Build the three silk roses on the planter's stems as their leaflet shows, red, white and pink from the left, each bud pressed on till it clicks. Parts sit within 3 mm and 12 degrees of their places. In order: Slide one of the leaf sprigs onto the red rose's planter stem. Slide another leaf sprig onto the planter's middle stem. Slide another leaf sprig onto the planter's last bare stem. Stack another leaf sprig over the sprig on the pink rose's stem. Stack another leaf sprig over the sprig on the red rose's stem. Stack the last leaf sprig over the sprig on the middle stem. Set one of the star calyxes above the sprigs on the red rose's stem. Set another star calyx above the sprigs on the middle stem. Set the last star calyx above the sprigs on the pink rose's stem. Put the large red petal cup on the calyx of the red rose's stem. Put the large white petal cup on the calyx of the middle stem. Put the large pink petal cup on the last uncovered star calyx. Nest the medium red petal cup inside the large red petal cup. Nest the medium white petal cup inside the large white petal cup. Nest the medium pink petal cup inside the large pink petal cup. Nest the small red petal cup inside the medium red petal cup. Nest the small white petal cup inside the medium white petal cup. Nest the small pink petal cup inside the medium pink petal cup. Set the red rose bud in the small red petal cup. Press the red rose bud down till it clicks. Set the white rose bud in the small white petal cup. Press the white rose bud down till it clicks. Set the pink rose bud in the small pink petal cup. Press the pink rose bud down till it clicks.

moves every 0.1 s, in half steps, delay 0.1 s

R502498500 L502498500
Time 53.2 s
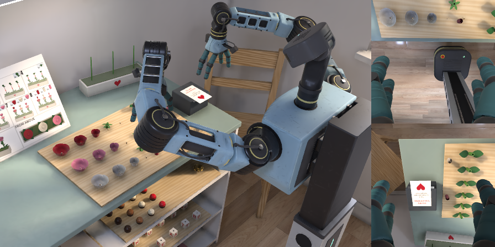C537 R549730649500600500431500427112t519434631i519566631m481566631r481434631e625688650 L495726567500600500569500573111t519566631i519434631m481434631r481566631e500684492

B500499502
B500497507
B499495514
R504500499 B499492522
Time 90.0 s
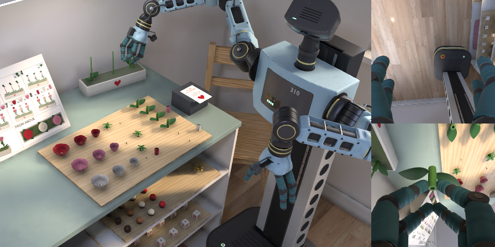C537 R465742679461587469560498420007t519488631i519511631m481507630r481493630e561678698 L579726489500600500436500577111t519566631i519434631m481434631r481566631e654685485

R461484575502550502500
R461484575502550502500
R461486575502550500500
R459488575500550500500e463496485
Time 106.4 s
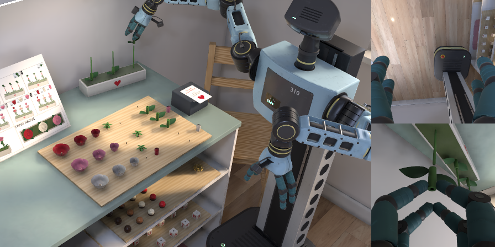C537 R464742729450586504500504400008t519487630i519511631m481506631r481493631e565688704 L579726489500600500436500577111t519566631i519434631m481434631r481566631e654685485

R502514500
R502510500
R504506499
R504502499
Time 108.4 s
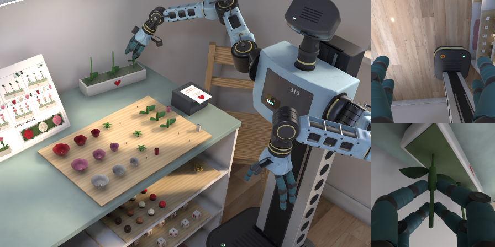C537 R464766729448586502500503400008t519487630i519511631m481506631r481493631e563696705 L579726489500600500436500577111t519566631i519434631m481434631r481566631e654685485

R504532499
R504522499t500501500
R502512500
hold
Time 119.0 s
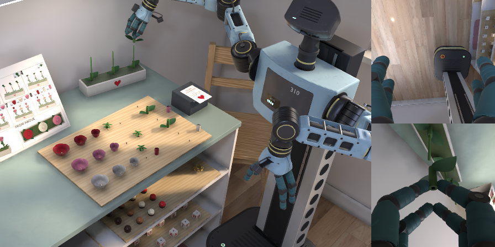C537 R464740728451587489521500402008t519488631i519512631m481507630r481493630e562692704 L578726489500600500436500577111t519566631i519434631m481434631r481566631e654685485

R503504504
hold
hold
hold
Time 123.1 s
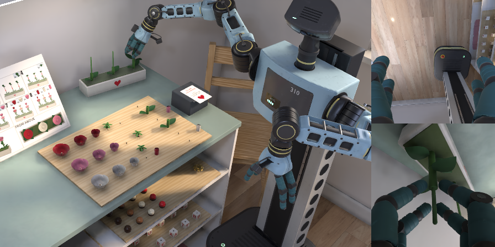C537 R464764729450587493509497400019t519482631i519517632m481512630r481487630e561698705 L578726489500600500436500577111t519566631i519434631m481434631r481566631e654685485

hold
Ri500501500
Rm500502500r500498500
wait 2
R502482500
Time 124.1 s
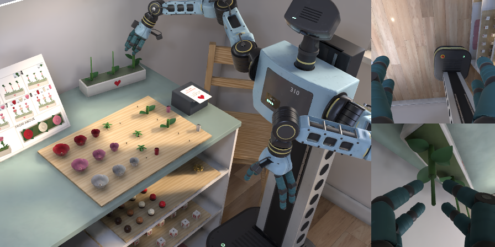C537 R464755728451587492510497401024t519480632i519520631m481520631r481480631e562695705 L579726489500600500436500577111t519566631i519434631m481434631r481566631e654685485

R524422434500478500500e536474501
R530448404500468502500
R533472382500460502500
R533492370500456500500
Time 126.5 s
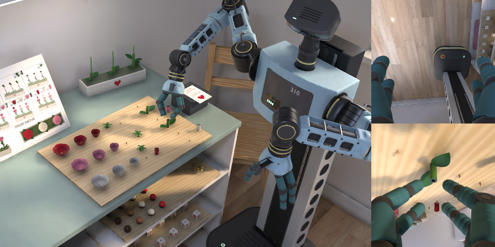C537 R509779638486587452596500472024t519480632i519520631m481520631r481480631e570693706 L579726489500600500436500577111t519566631i519434631m481434631r481566631e654685485

hold
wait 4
R500500502
hold
hold
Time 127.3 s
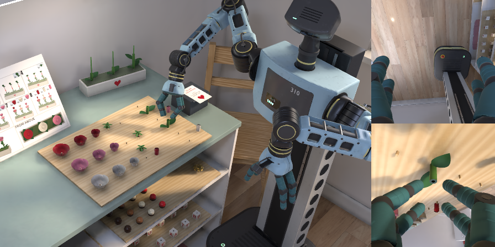C537 R509779638486587452596500472024t519480632i519520631m481520631r481480631e569694706 L579726489500600500436500577111t519566631i519434631m481434631r481566631e654685485

hold
R501504494
R500510490
R498518484
R498524484
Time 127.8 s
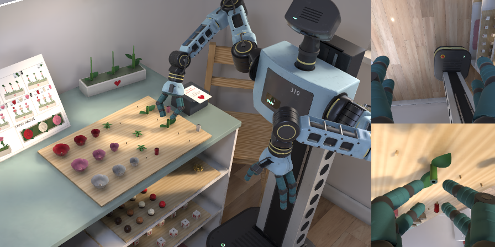C537 R509780638486587452596500472024t519480632i519520631m481520631r481480631e568694706 L579726489500600500436500577111t519566631i519434631m481434631r481566631e654685485

R498522488
R501518494
Re494508501
hold
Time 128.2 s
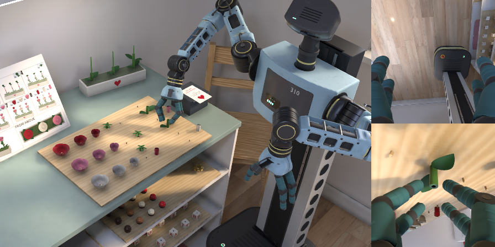C537 R508784635486587452596500472024t519480632i519520631m481520631r481480631e563695705 L579726489500600500436500577111t519566631i519434631m481434631r481566631e654685485

hold
hold
hold
Rt500506499i500494499m500495500r500505500
hold
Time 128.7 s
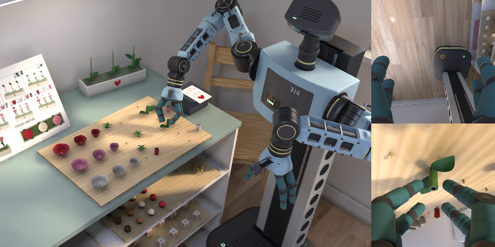C537 R508785635486587452596500472024t519480632i519520631m481520631r481480631e563695705 L579726489500600500436500577111t519566631i519434631m481434631r481566631e654685485

Rt500506500i500494500
Rt500505500i500495500m500495500r500505500
Rt500505500i500496500m500495500r500505500
Rt500505500i500495500m500495500
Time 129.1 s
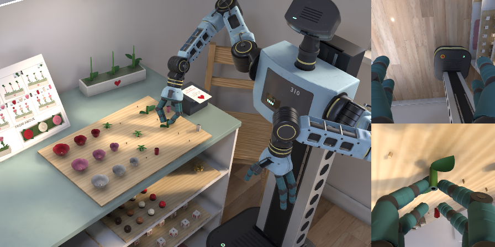C537 R508785635486587452596500472010t519488631i519514631m481514631r481486631e563695705 L579726489500600500436500577111t519566631i519434631m481434631r481566631e654685485

Rt500499500i500500499m500495500r500505500
Rt500499499i500500499m500495500r500505500
Rm500495500r500505500
Rm500495500r500505500
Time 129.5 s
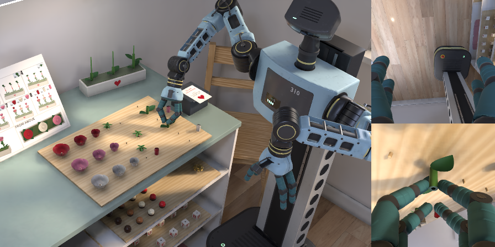C537 R508785635486587452596500472010t519488631i519514631m481508631r481492631e564695705 L579726489500600500436500577111t519566631i519434631m481434631r481566631e654685485

Rt500503500i500497500m500498499r500502499
Ri500497499
Ri500496499m500498498r500502498
Rt500503499i500496499r500503499
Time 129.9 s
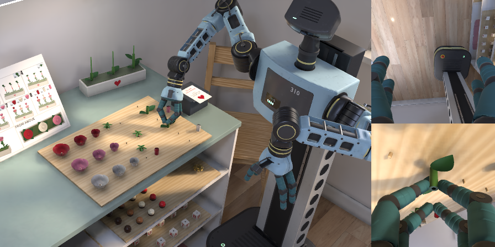C537 R508785635486587452596500472008t519489631i519513631m481507631r481493631e563695705 L579726489500600500436500577111t519566631i519434631m481434631r481566631e654685485

Rm500497499
hold
hold
R502486502
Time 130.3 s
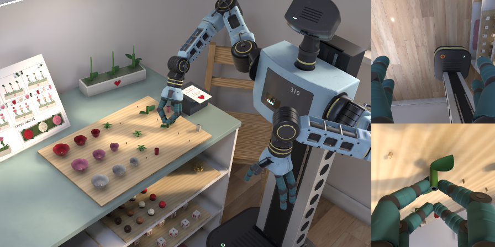C537 R508785635486587452596500472008t519489631i519513631m481507631r481493631e563695705 L579726489500600500436500577111t519566631i519434631m481434631r481566631e654685485

R502468502
R502436500
R502410500
R502388500e555496504
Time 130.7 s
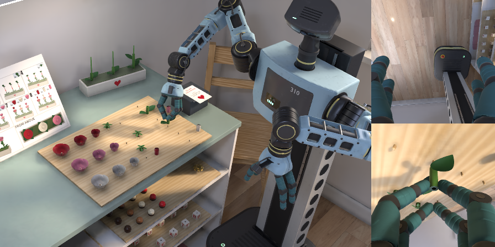C537 R508778636486587452596500472008t519489631i519513631m481507631r481493631e566694706 L579726489500600500436500577111t519566631i519434631m481434631r481566631e654685485

R502374500
R502368500
R502366500
R502370500
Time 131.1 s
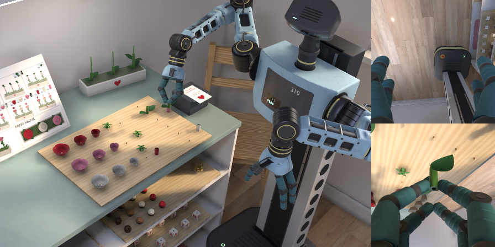C537 R508755636485587453596501472008t519489631i519513631m481507631r481493631e577693706 L579726489500600500436500577111t519566631i519434631m481434631r481566631e654685485

R502380500e512504500
R502404500e502508502
R502432500
R502460500
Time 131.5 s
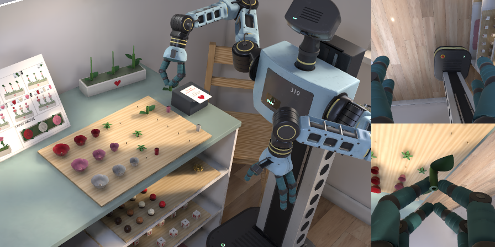C537 R508739636486587453596501472008t519489631i519513631m481507631r481493631e579693706 L579726489500600500436500577111t519566631i519434631m481434631r481566631e654685485

hold
hold
hold
hold
R502498502
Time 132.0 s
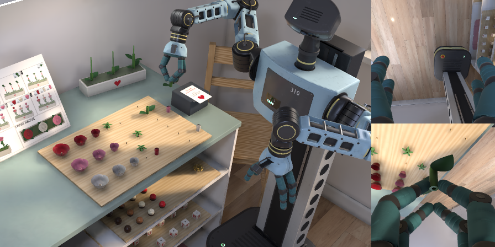C537 R508736635486587452596500472008t519489631i519513631m481507631r481493631e578693706 L579726489500600500436500577111t519566631i519434631m481434631r481566631e654685485

R502490502e500492500 L502490502e500488502
R502476502e500476500 L502476500e500474502
R502464502e498464500 L502464500e500462500
R502464502e498464500 L502464502e500464500
hold
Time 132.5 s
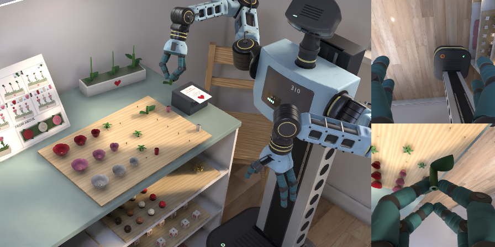C537 R508732636486587452596500472008t519489631i519513631m481507631r481493631e578690706 L579723489500600500436500577111t519566631i519434631m481434631r481566631e654681485

R502490500
hold
L502498500
hold
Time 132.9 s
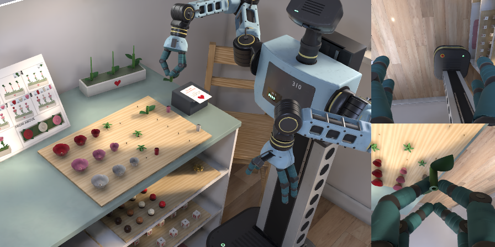C537 R508730635486587452596500472008t519489631i519513631m481507631r481493631e578688706 L579721489500600500436500577111t519566631i519434631m481434631r481566631e654679485

hold
B501500499
B508503495
B520507488
B532511479
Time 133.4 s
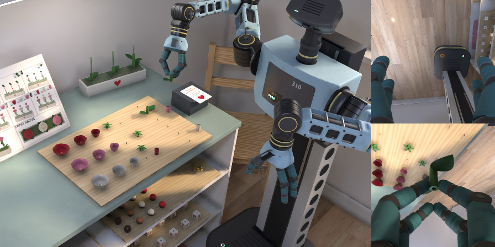C537 R508730636486586452596500472008t519489631i519513631m481507631r481493631e578688705 L578720489500600500436500577111t519566631i519434631m481434631r481566631e652679483

B542514472
B549516468
B553516467
B552516467
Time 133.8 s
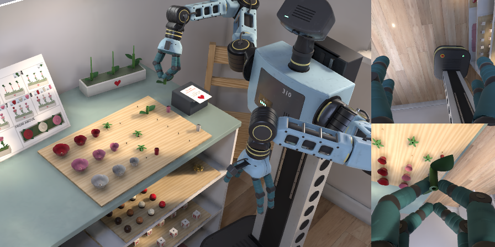C537 R501730629482587453593500464008t519489631i519513631m481507631r481493631e576688693 L559721477500600500442500582111t519566631i519434631m481434631r481566631e633679467

B547515470
B539513475
B528509482
B515505490
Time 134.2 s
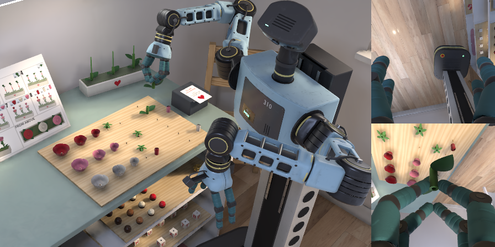C537 R490730621478587456590500455008t519489631i519513631m481507631r481493631e573688678 L533721464501600500451500587111t519566631i519434631m481434631r481566631e606679446

hold
hold
hold
hold
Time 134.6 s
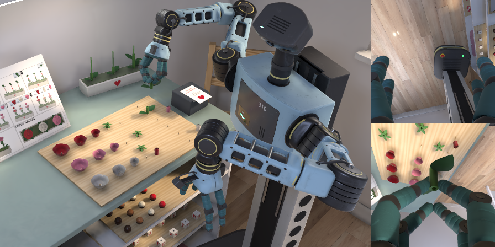C537 R490730622477586455589500455008t519489631i519513631m481507631r481493631e572688677 L532720464500600500452500588111t519566631i519434631m481434631r481566631e604679446

hold
hold
hold
hold
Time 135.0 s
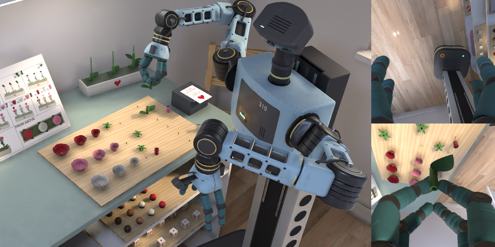C537 R489730621477587456589500455008t519489631i519513631m481507631r481493631e572688677 L531721464500600500452500588111t519566631i519434631m481434631r481566631e604679446

hold
hold
hold
R492500511500504500500
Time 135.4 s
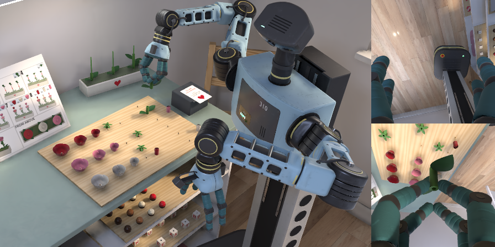C537 R490730621477587456589500455008t519489631i519513631m481507631r481493631e572688677 L531721464500600500452500588111t519566631i519434631m481434631r481566631e604679446

R480500525500512500500
R457500551500522500500
R438500570500532500500
R422502586500538502500
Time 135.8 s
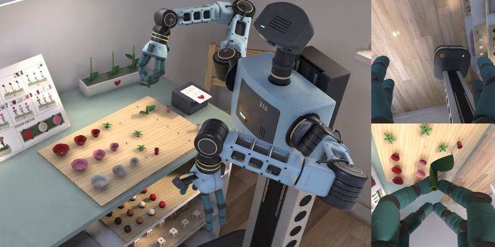C537 R486730625475587457586500450008t519489631i519513631m481507631r481493631e571687677 L531721464500600500452500588111t519566631i519434631m481434631r481566631e604679446

R413504596500544502500e466492503
R410506602500546502500
R408506603502548502500
R408508605502548502500
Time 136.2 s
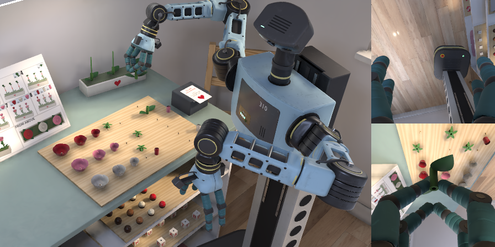C537 R470731643465586464570499429008t519489631i519513631m481507631r481493631e564685678 L531721464500600500452500588111t519566631i519434631m481434631r481566631e604679446

R408508603502548502500
R408508603502548502500
R408508603502548502500e433508500
R408510605502548502500e431514498
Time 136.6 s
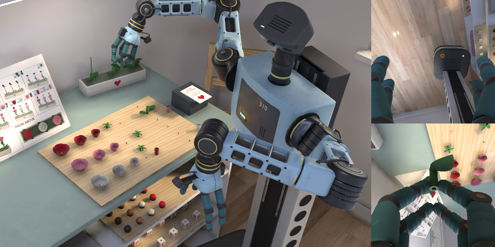C537 R457732658458587473552499415008t519489631i519513631m481507631r481493631e556684678 L531721464500600500452500588111t519566631i519434631m481434631r481566631e604679446

R410512604502548502500
R410512602502548502500
R410512602502548502500
R410512600503548504500
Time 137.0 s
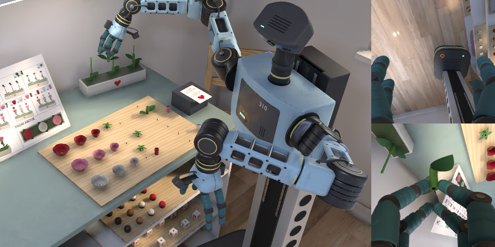C537 R441734676453587485528499404008t519489631i519513631m481507631r481493631e544686677 L531721464500600500452500588111t519566631i519434631m481434631r481566631e604679446

R414516598503546504500
R426520586503540504500
R442526569502534502500
R464526544
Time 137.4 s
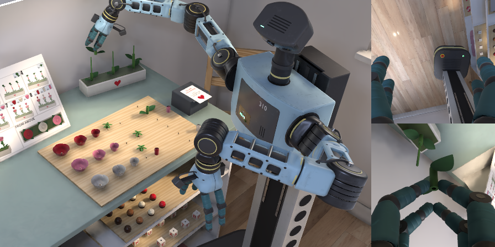C537 R427737692450587498504500400008t519489631i519513631m481507631r481493631e528693674 L531721464500600500452500588111t519566631i519434631m481434631r481566631e604679446

R483522523502514502500
hold
hold
hold
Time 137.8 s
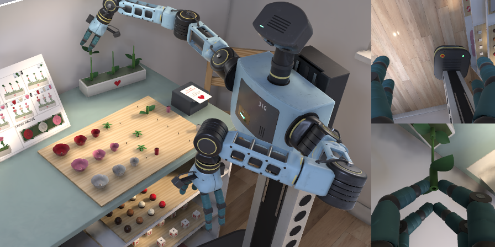C537 R422741698450587503494500400008t519489631i519513631m481507631r481493631e522698671 L531721464500600500452500588111t519566631i519434631m481434631r481566631e604679445

R502498500
hold
hold
R504502499498500500500
R506504499
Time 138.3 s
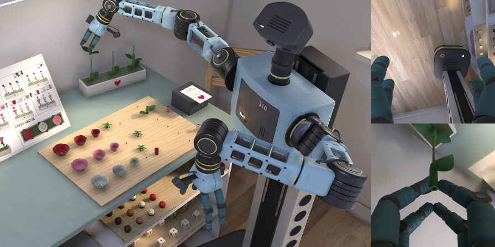C537 R422741699450586504493501400008t519489631i519513631m481507631r481493631e522698671 L531721464500600500452500588111t519566631i519434631m481434631r481566631e604679446

R510510500496500501500
R510514500
R510514500496500501500
R506514499
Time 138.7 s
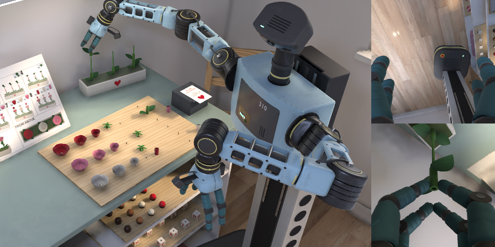C537 R422743699450586503493499400008t519489631i519513631m481507631r481493631e522698671 L531721464500600500452500588111t519566631i519434631m481434631r481566631e604679446

R504510497
R504508497
hold
hold
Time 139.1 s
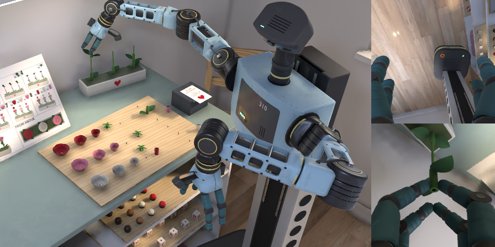C537 R423745699450586502493498400008t519489631i519513631m481507631r481493631e523698672 L531721464500600500452500588111t519566631i519434631m481434631r481566631e604679446

hold
R502496500
R502490500
R502484500
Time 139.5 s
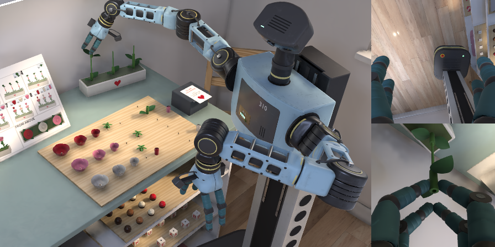C537 R423745699450587502493498400008t519489631i519513631m481507631r481493631e523698672 L531721464500600500452500588111t519566631i519434631m481434631r481566631e604679446

R504476499
R504476499
R504480499
R504488499
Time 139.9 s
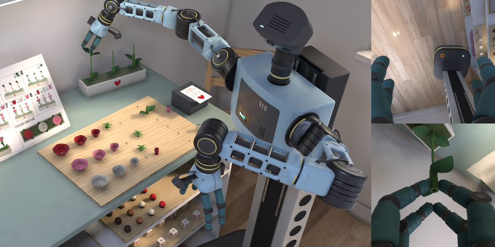C537 R423742699450586502493498400008t519489631i519513631m481507631r481493631e523698672 L531721464500600500452500588111t519566631i519434631m481434631r481566631e604679446

hold
hold
hold
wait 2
R504496497
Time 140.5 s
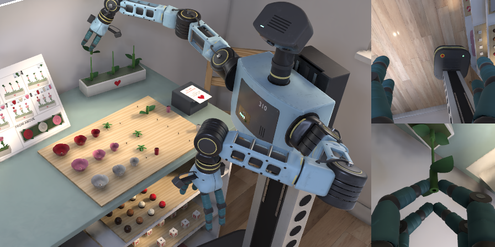C537 R423741699450586502493498400008t519489631i519513631m481507631r481493631e523698672 L531721464500600500452500588111t519566631i519434631m481434631r481566631e604679446

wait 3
R504502497
R504506499500500498500
R502512500500502498500
R502518500499502496500
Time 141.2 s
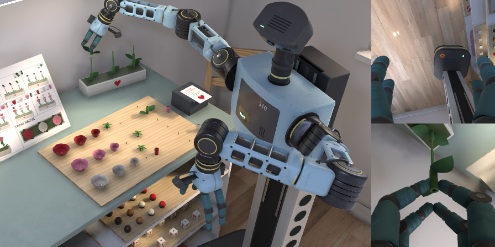C537 R423742698450587501493498400008t519489631i519513631m481507631r481493631e523697672 L531721464500600500452500588111t519566631i519434631m481434631r481566631e604679446

R502520500
R502516500500502498500
R504512499
R504508499
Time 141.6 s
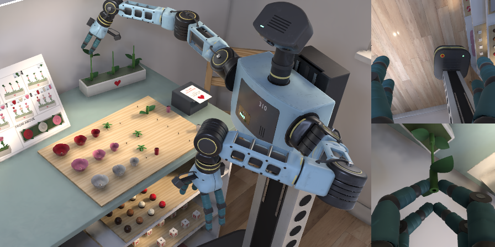C537 R423745699452587502492497400008t519489631i519513631m481507631r481493631e521699671 L531721464500600500452500588111t519566631i519434631m481434631r481566631e604679446

hold
hold
hold
hold
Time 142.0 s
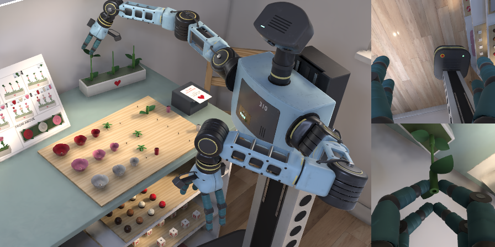C537 R423746699452588502492497400008t519489631i519513631m481507631r481493631e521699671 L531721464500600500452500588111t519566631i519434631m481434631r481566631e604679446

hold
hold
R504496497
R502490500
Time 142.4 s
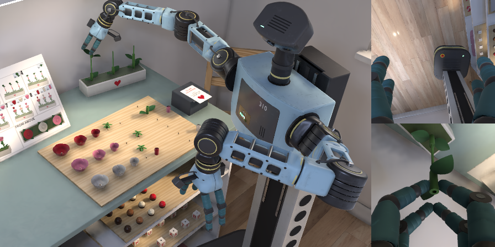C537 R423746699452588502492498400008t519489631i519513631m481507631r481493631e521699671 L531721464500600500452500588111t519566631i519434631m481434631r481566631e604679446

R502482500
R504476499
R504476497
R504480499
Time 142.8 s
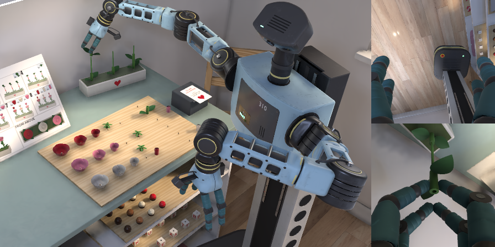C537 R423743699452588502492497400008t519489631i519513631m481507631r481493631e521699671 L531721464500600500452500588111t519566631i519434631m481434631r481566631e604679446

hold
hold
hold
hold
R506498497499500496500
